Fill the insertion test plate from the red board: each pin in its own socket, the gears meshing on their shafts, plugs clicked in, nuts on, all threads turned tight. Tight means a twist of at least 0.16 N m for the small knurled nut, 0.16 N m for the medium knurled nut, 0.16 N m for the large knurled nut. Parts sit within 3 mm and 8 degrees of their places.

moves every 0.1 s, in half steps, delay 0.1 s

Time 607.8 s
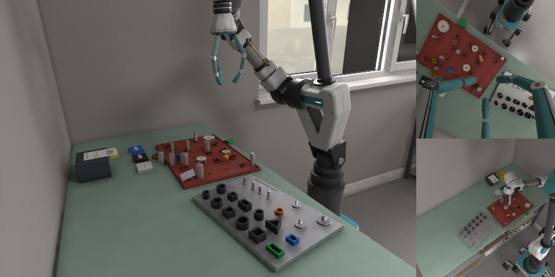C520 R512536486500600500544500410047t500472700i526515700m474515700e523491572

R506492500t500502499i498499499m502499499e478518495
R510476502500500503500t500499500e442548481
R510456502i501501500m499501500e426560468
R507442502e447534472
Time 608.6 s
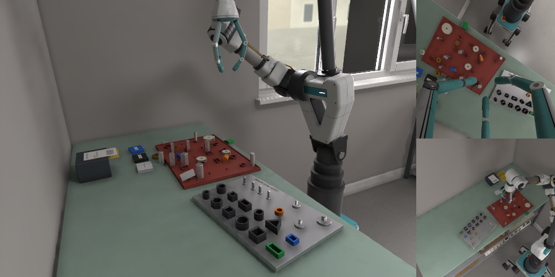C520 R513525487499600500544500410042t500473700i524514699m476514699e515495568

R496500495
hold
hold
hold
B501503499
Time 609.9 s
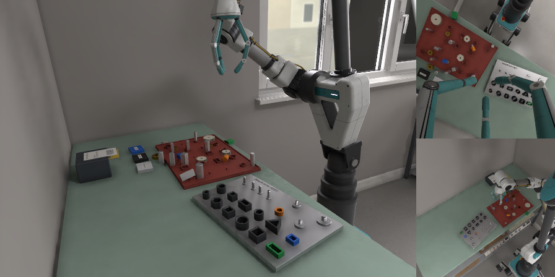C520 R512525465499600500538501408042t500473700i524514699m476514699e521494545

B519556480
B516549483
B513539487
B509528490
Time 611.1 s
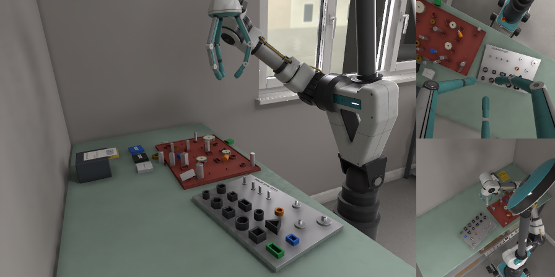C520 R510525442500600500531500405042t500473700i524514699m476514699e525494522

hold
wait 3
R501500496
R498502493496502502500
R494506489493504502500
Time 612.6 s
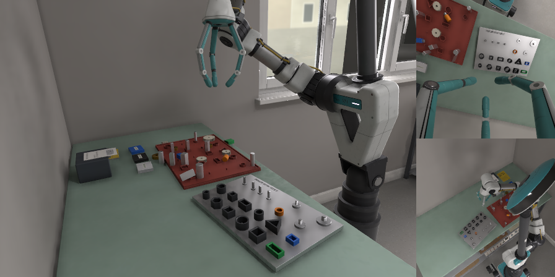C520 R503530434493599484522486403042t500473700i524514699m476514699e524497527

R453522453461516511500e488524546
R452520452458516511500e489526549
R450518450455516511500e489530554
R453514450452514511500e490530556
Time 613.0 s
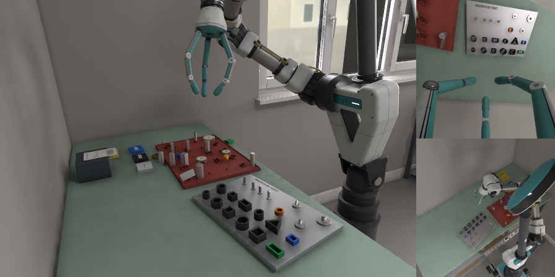C520 R495534426486593467514469406042t500473700i524514699m476514699e523500533

R458510451450512511500e489536560
R465508452448508510500e491538561
R472504453445504507500e492542566
R482498457444500506500e495542568
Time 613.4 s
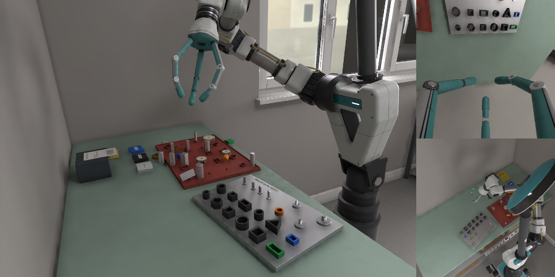C520 R487535417478581446510447416042t500473700i524514699m476514699e521504542

R495494461441496503500e498542568
R506488463439494502500e500544567
R514480464439490502500e499544561
R516470461439488502500e499540550
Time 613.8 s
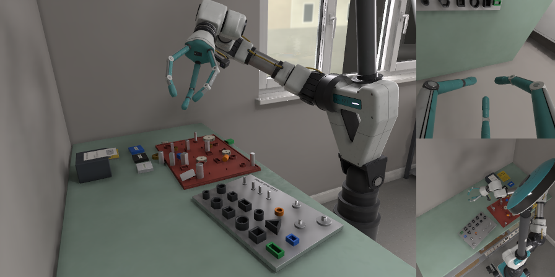C520 R484533409476561424512424436042t500473700i524514699m476514699e521509552

R518460459439484502500e496536534
R522456458441480503500e495528520
R529458459444474503500e493522507
R545466465448466504500e492518506
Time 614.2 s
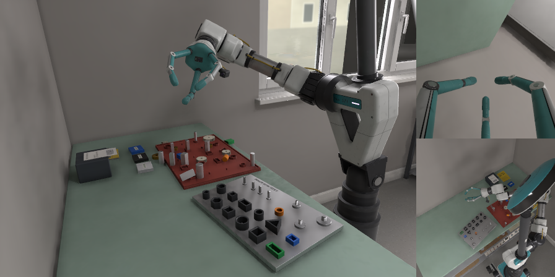C520 R486526401482530406518407467042t500473700i524514699m476514699e521515558

R569476476453456504500e493514499
R592486491459448507500e494512500
R611488508464440516500e496510502
R629478532467434537500e499510510
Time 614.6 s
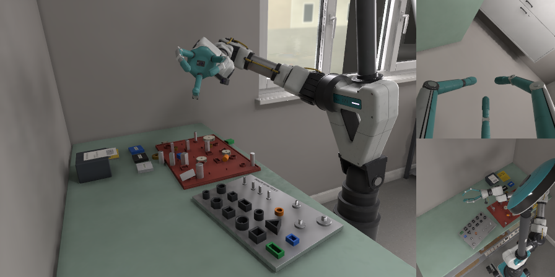C520 R495520397500508400524403492042t500473700i524514699m476514699e520517558

R638462556466434566500e502510513
R635456577464436594500e506512527
R626464591461442613500e509512532
R612484600462446624500e509516532
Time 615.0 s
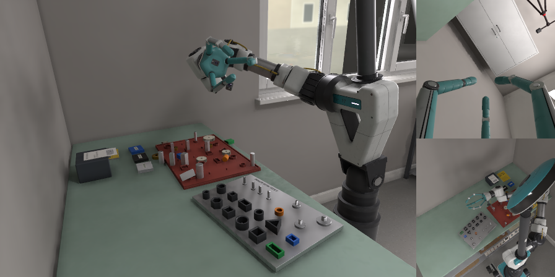C520 R516515404532495406548414521042t500473700i524514699m476514699e520518560

R595512604466448625500e510514533
R574542606470448624500e509516529
R553568606479450620500e510514528
R527588608487452614500e510516528
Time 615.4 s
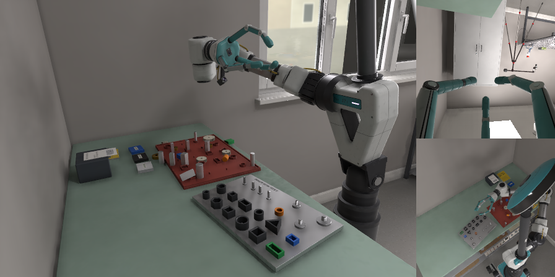C520 R534515420557509418579464550042t500473700i524514699m476514699e522520565

R505602609495454611500e512514529
R481610609503456605500e511512526
R458612610510458597500e511510523
R441610611516462590500e511510521
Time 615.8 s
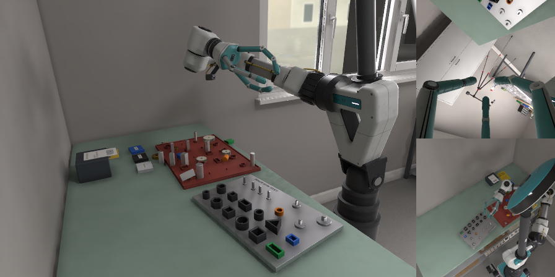C520 R537532438560541432570514570042t500473700i524514699m476514699e524523570

R426604613522464584500e513508525
R416594615528468576500e511510523
R409584617532472569500e510512522
R405572616533476562500e511510521
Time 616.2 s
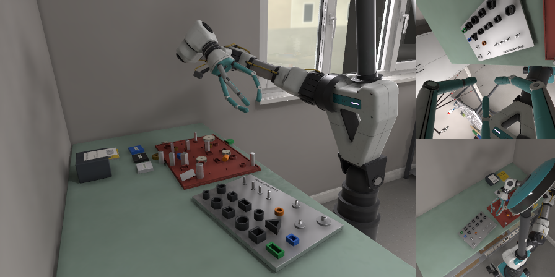C520 R526551457546572448544533584042t500473700i524514699m476514699e527524574

R405560616534480555500e513508522
R409548614535484548500e509508516
R414538611535488542500e509508516
R421530607535492536500e508510515
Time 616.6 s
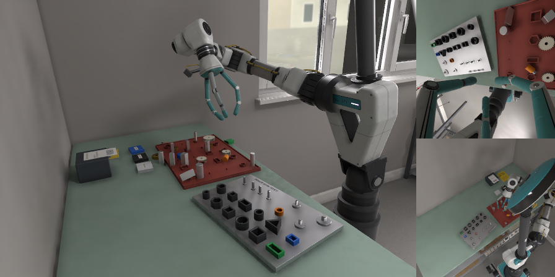C520 R510564477526590466524528593042t500473700i524514699m476514699e528526578

R429522600534494531500e509508516
R439514593533496526500e508506512
R447510584528496522500e506508511
R456504573525498517500
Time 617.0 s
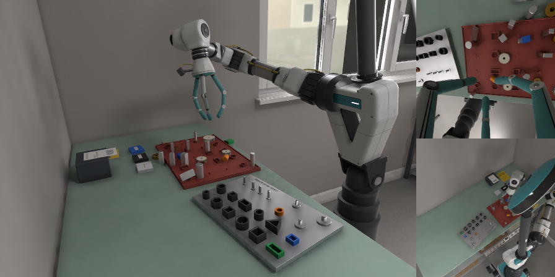C520 R497569494511598483516515598042t500473700i524514699m476514699e530527580

R465500563522498514500
R473498551518500510500
R480498538513500509500
R487498526510500506500
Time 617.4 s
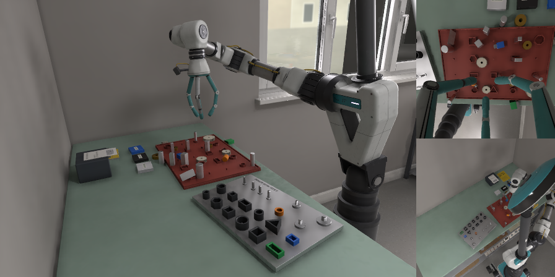C520 R490570506503600496514504599042t500473700i524514699m476514699e531527581

R494498516
R499498507
hold
hold
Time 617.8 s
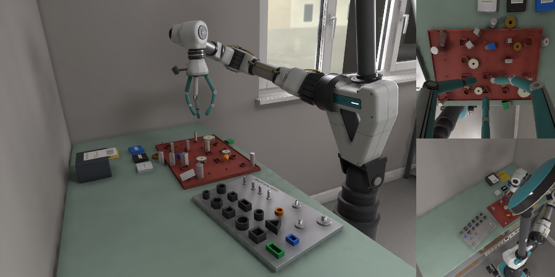C520 R488570510500600500514500599042t500473700i524514699m476514699e531527582

hold
R506504505500486500500t500503500i499499500m501499500
R508512515500470500500t500503499i497498499m503498499
R513524528500446500500t500513496i484491495m516491495
R515532537500426500500t500502501i498499501m502499501
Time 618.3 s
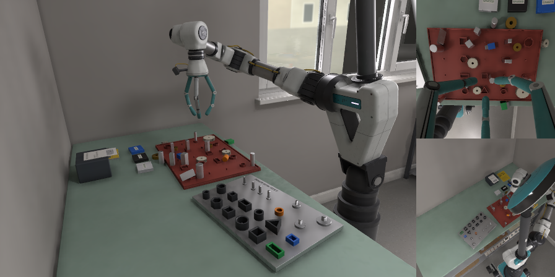C520 R488571512500600500506500600036t500476699i521512698m479512698e532528584

R517540544500412500500t500507499i492495499m508495499
R518546549500404500500t500495502i506503503m494503503
R519546551499400501500
R520548553500398500500
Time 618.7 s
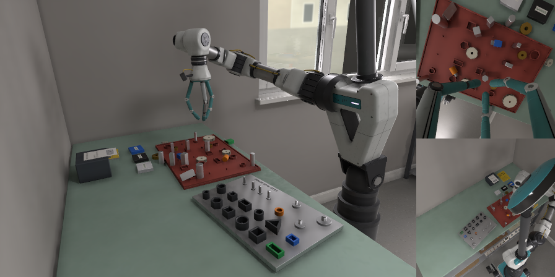C520 R490576518500600500467500594021t500482698i514508698m486508698e535533588

R520548553500396500500
R520550553500396500500i501501500m499501500
R520556550500402500500
R518564546500412500500
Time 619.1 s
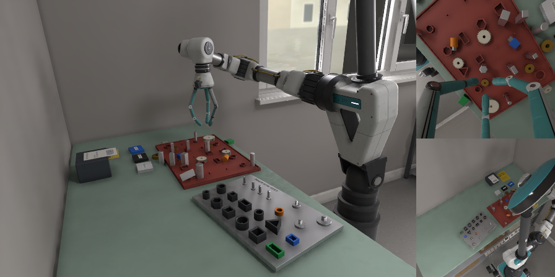C520 R493584526500600500423500563033t500477700i520511700m480511700e541539595

R513566533500434500500
R508562521500458500500e527518524
R506542508500478500500
R504522501
